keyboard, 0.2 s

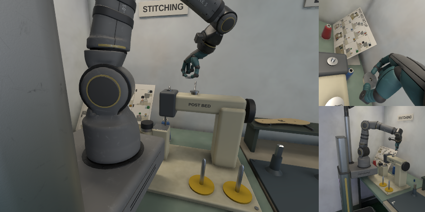R 117 45 581, -8 100 -4, -46 0 89, 16, tips 14 18 91, 15 55 92, 5 38 53. Base. Camera 367, 1 27 96, 100 -2 0

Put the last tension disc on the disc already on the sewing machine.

> d5 r7 s31 e3 x15
